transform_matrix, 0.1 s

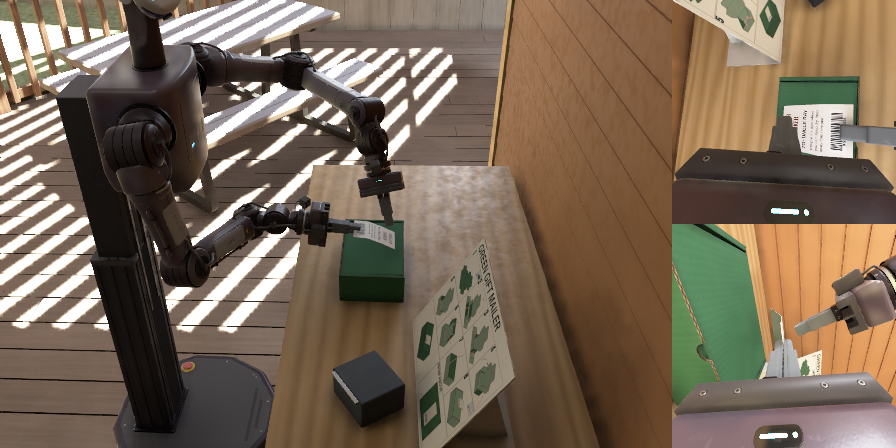R 508 37 956, 99 -1 -11, 11 0 99, 0. L 594 35 983, 23 -47 -85, -97 1 -26, 0. Base. Camera 578 -1402 1950, -7 82 -56, 100 7 -2
right matrix: 0.010 0.109 0.994 0.508 1.000 -0.002 -0.010 0.037 0.001 0.994 -0.109 0.956; gripper: 0.000
left matrix: -0.128 -0.966 0.226 0.594 -0.884 0.008 -0.467 0.035 0.449 -0.260 -0.855 0.983; gripper: 0.000
base: 0.000 0.000 0.000

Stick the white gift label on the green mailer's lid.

right matrix: 0.010 0.098 0.995 0.507 1.000 -0.001 -0.010 0.037 0.000 0.995 -0.098 0.936
left matrix: -0.128 -0.966 0.226 0.594 -0.884 0.008 -0.468 0.034 0.450 -0.260 -0.854 0.966
